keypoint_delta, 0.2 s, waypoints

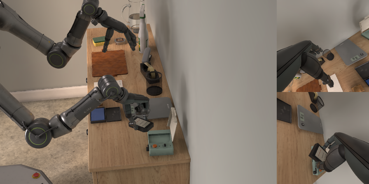R -40 1135 1579, 27 94 -22, 60 1 80, 33, tips 18 21 148, 18 91 149, 8 53 75, -12 51 67, -26 49 60. L -134 973 1954, 0 100 0, -99 0 -10, 114, tips 18 13 147, 25 -124 148, 5 -124 149, -15 -125 145, -33 -123 122. Camera 1244, -2 53 85, 100 4 0

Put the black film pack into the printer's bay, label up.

R514504484533502534492501522t501519497i501480497m500500500r500500500l501499501 L500500500
